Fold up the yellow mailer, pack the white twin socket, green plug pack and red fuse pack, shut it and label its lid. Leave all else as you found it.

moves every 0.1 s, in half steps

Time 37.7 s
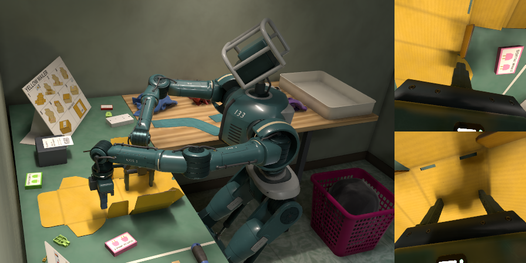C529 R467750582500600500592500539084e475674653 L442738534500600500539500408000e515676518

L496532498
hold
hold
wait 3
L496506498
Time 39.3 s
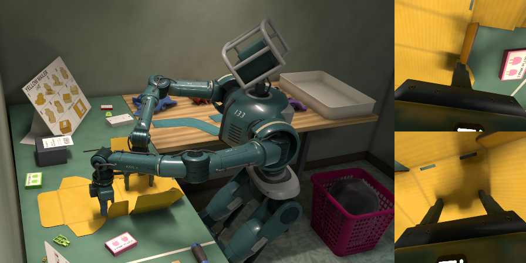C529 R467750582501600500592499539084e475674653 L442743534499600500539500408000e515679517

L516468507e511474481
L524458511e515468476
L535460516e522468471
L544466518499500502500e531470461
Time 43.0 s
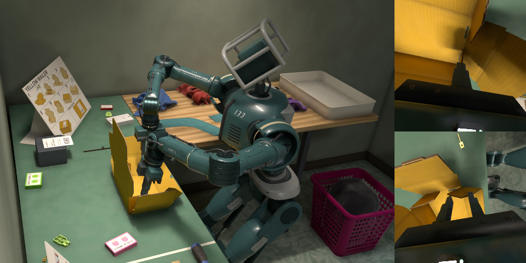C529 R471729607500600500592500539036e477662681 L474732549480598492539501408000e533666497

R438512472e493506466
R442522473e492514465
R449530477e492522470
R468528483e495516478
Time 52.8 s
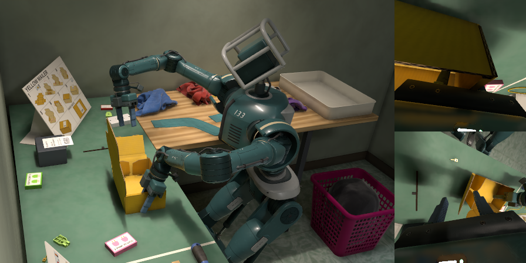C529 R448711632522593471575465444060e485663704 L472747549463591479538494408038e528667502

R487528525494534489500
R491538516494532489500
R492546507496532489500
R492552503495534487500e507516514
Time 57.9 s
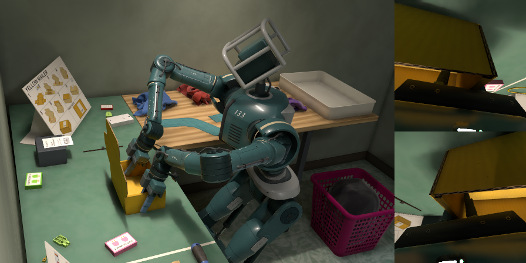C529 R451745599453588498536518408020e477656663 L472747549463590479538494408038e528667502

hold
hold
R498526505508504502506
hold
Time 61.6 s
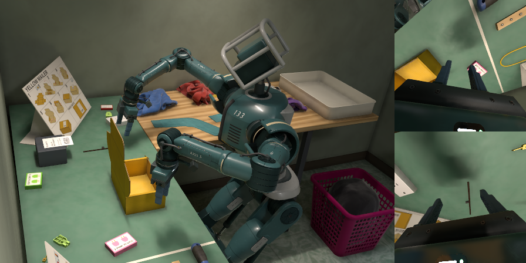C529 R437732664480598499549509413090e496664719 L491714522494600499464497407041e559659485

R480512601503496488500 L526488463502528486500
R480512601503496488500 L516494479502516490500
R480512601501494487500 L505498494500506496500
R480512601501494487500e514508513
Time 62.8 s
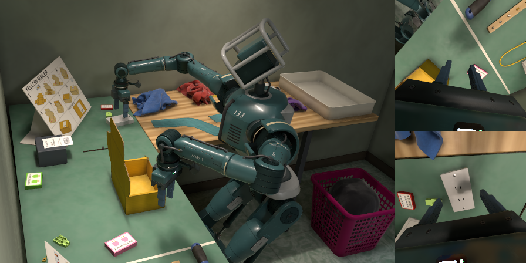C529 R428737712500600500557500418090e501670725 L494713518500600500454500411041e561660484

R500500500
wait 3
R502500501 L502498501
hold
hold
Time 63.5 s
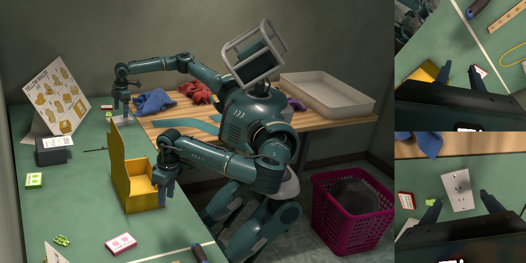C529 R428737712500600500557500418090e501670725 L494712518500600500454500411041e561660484

hold
R496528500
R491556500500500500497
R494560499
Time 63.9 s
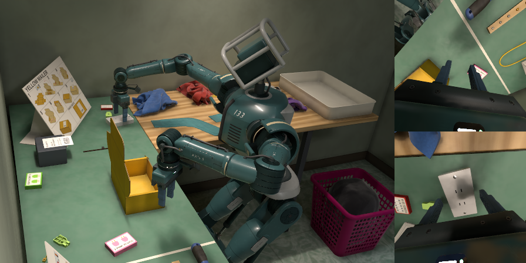C529 R427745712500600500557500418087e500672724 L494712518500600500454500411041e561660484

R496542498500500500497
R500522500
R500508500
hold
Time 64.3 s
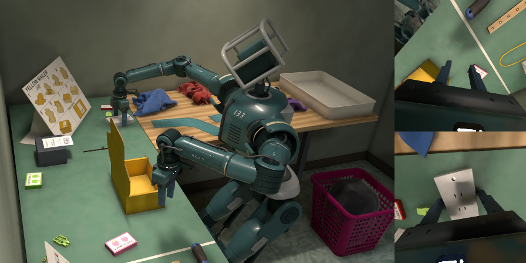C529 R427749712500600500557500418084e498674723 L494712518500600500454500411041e561660484

R500500500500500500497
hold
R500500500500500500497
hold
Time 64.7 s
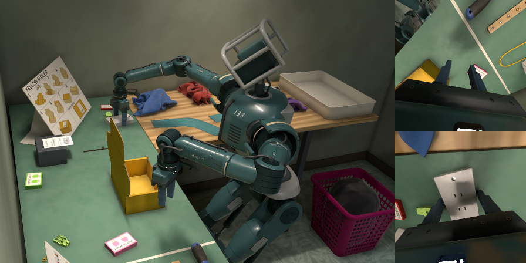C529 R427749712500600500557500418078e498674723 L494712518500600500454500411041e561660484

R500500500502500501497
hold
R499500502500500500497
hold
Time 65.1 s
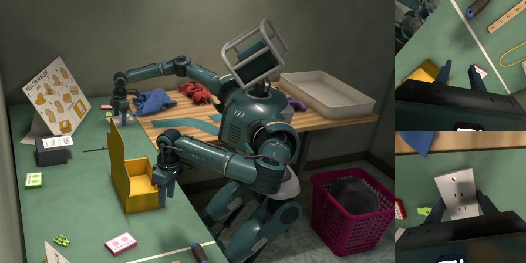C529 R427749712500600500557500418072e498674723 L494712518500600500454500411041e561660484

R500500500500500500497
hold
R500500500500500500497
hold
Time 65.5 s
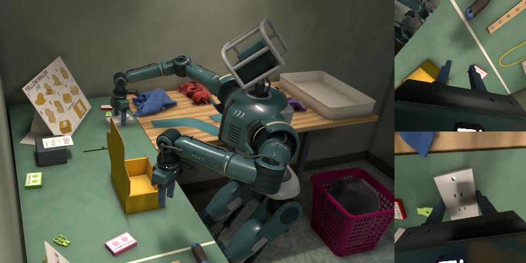C529 R427749712500600500557500418068e498674723 L494712518500600500454500411041e561660484

R500500500500500500497
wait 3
R506466492
R513432482500496500500
R524422462500488500500
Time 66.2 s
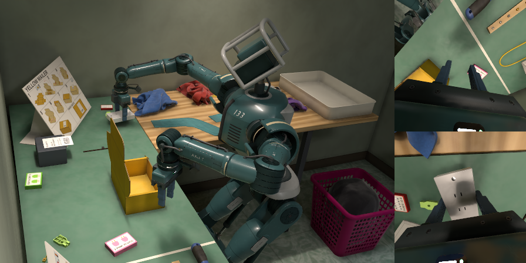C529 R429740709500600500559501419068e500672725 L494712518500600500454500411041e561660484

R534428445498482499500
R538436436500480500500
R538442436500482500500
R533454447500484500500
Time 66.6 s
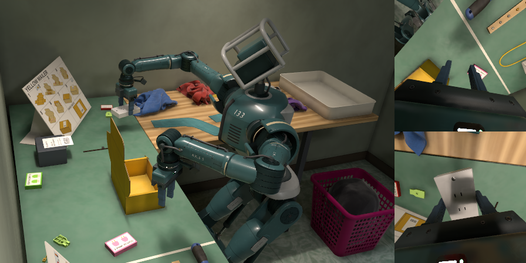C529 R437726696499600500570501428068e505669728 L494712518500600500454500411041e561660484

R525468461498488499500
R514484480
hold
hold
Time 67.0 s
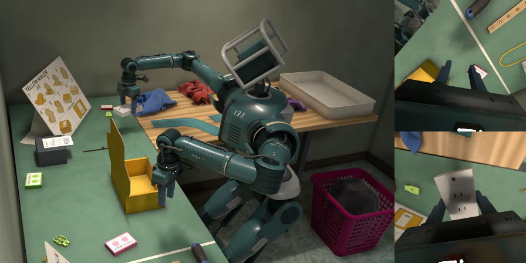C529 R439723692500600500572500431068e506669729 L494712518500600500454500411041e561660484

hold
B500500504
B502499514
B506499527
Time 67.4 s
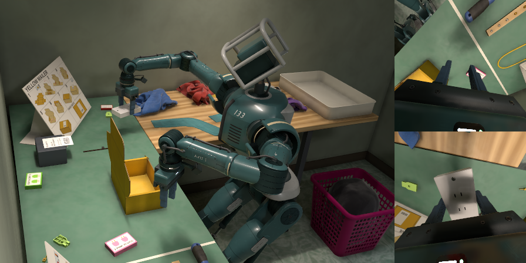C529 R437723689500600500574500433068e503669727 L497712516500600500457500410041e563660484

B509498541
R499500497 B511498554
B513498563
B515498569
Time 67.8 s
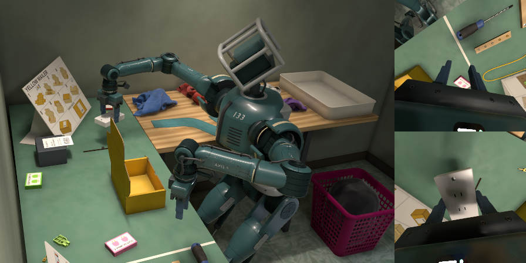C529 R421723662500600500585500447068e482669714 L509712502500600500473500404041e579660482

B515497570
B514497570
L502500501 B514498569
B513498562
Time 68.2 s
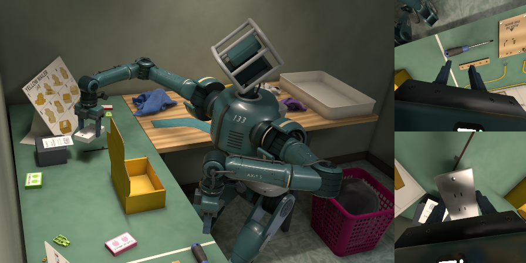C529 R408723627500600500594500466068e457668690 L529713489500600500494500400041e601660485

B511498553
B508498540
B506499527
B503499514
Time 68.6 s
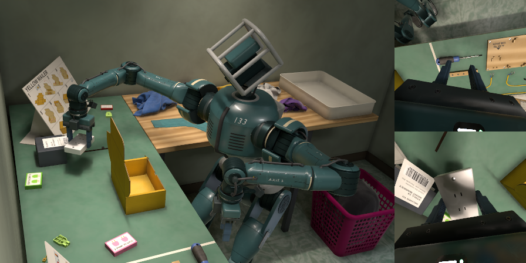C529 R404723607500600500597500477068e444668672 L539713484500600500505500400041e614660488

hold
hold
hold
hold
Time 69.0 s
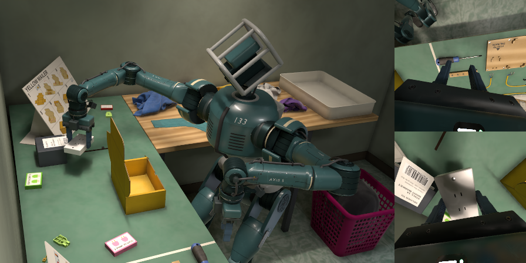C529 R404723607500600500597500477068e443669672 L539713484500600500505500400041e615660488

hold
hold
R510494531514496504500
R522486563526490510500
R529484575530488512500
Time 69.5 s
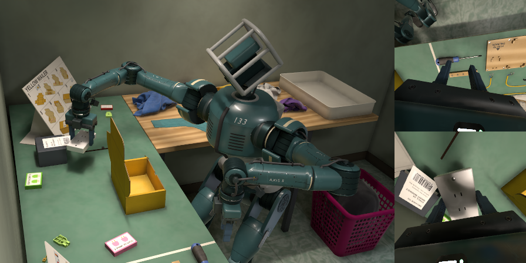C529 R406722614496599509598506481068e445669675 L539713484500600500505500400041e615660488

R536486571531488510500
R552488564527488508500
R572488555523488504500
R588492543519488502500
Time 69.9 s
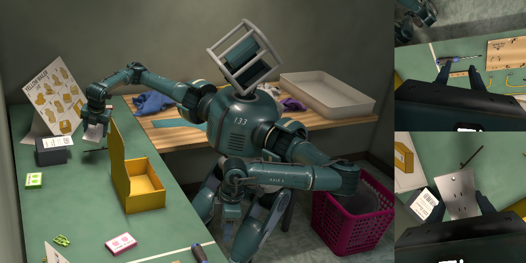C529 R418719628488595528599515492068e449673684 L539713484500600500505500400041e615660488

R595496528517488501500
R599498506507492499500
R598502483495498496500
R594506462490498493500
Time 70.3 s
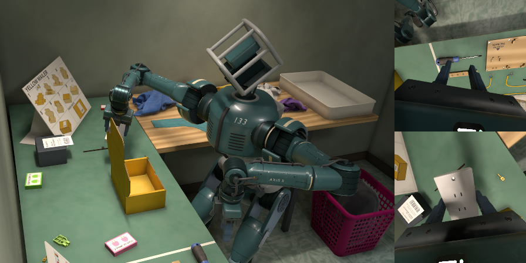C529 R439719630486594532599515499068e452675687 L540713484500600500505500400041e615660488

R586506442487494490500e482470468
R569506422485484489500
R551506407483478488500
R544508399484476486500
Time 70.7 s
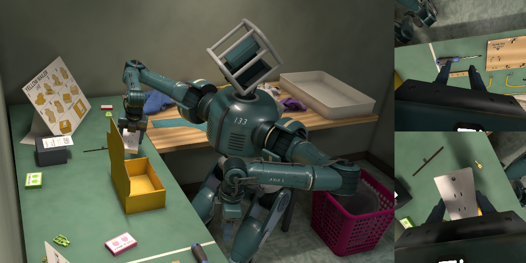C529 R454720614490597520599509508068e446668677 L540713484500600500505500400041e615660488

R539508397484476486500
R537508396484474486500
R534508397485476489500e480470418
R531506400484478491500
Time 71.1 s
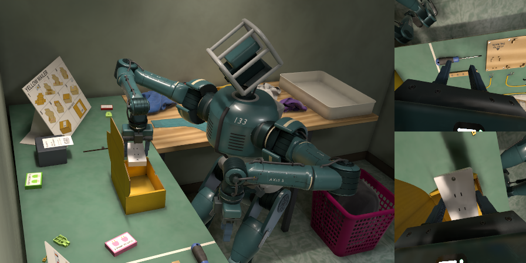C529 R462722593496600509597502526068e440661659 L539713484500600500505500400041e615660488

R526504404486480492500
R521504420490484493500
R514504440491488496500
R508502468495492498500
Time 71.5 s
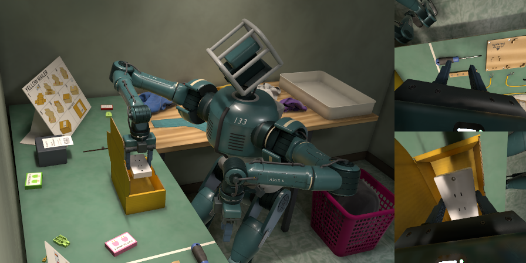C529 R466723576499600501593500537068e439659645 L540713484500600500505500400041e615660488

R502500490
hold
hold
R499528497
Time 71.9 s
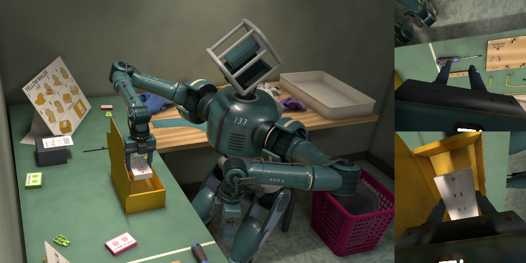C529 R467724574500600500592500539068e439659644 L540713484500600500505500400041e615660488

R499558497
R498572499e494524489
R500570500e495524487
R500568500e494526489
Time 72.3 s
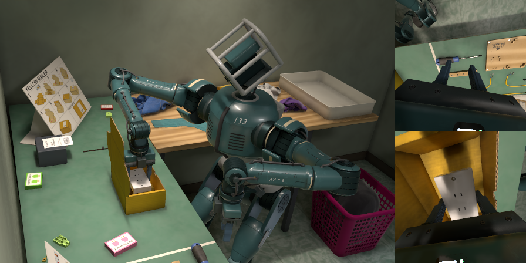C529 R467739574500600501592500539068e437664641 L540712484500600500505500400041e615660488

R500562500e495524491
R500546500
R500528500500500500513
R500512500
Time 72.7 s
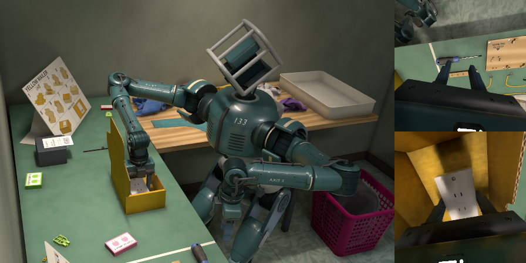C529 R466748574500600500592500539073e437669639 L540713484500600500505500400041e615660488

hold
hold
hold
hold
R500462500
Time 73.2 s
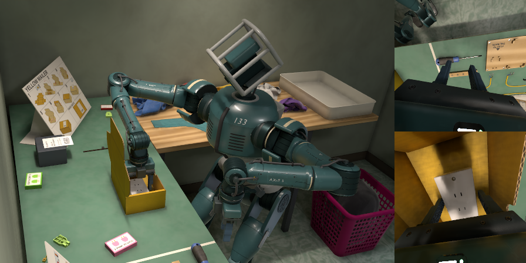C529 R467748574500600501592499539081e437669639 L539713484500600500505500400041e615660488

R499422502
R498402508
R494404522500502500500e510462535
R488428554504510502500e511472562
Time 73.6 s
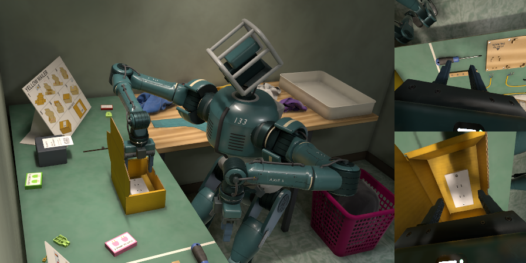C529 R465727578500600500593500537081e438662646 L539713484500600500505500400041e615660488

R481458586507520503500e514494581
R473476602511526505500e516512595
R467484606511528505500e523522599
R462490606512528508500
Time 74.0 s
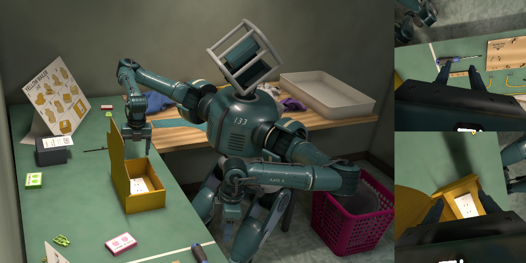C529 R459721600497600507598502519081e442663666 L540713484500600500505500400041e615660488

R461490605514528508500
R456490605514530508500
R450492600511532509500
R440494583509534509500
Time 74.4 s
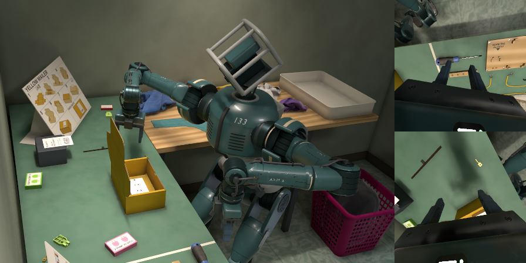C529 R449719621493598516600508497081e450673685 L540713484500600500505500400041e615660488

R429494564507536510500
R421496547506536511500
R415498536504536511526
R414500515498536510500
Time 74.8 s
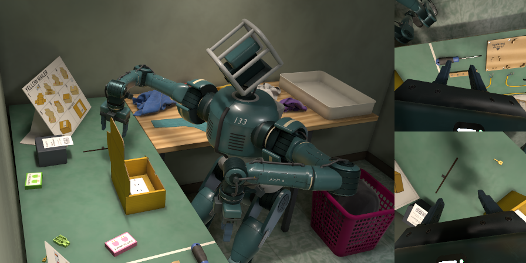C529 R432718630491598520594514470081e454678691 L540713484500600500505500400041e615660488

R413500493491534511500
R410498470485532513500
R411500455483530514500
R412502447481530513500e477468463
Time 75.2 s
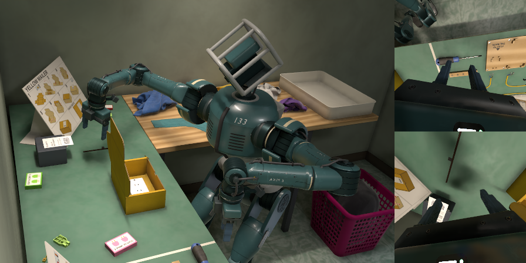C529 R413718623487598512583517447095e451675686 L540713484500600500505500400041e615660488

R419506441481532513500e476470461
R428508436481532513500e472476450
R434516432482532510500e472480445
R438516430482534510500e473480439
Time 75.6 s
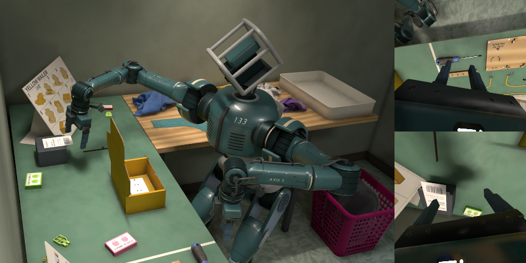C529 R398720610482598503566514426107e445669676 L539713484500600500505500400041e615660488

R441518427484534510500
R442518425484534510500
R441520427483534508500
R439526430483532508500
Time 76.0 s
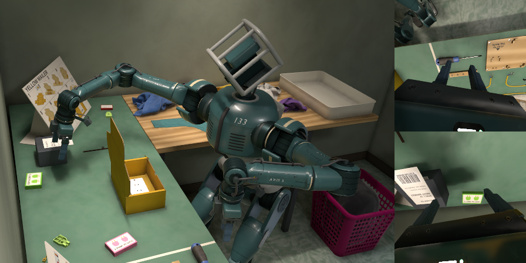C529 R386724596477597497547509412107e440667661 L540713484500600500505500400041e615660488

R439534432485530509500
R438548439488524508500e486514421
R441556447491516505500e492522422
R448552459492510503500e493530429
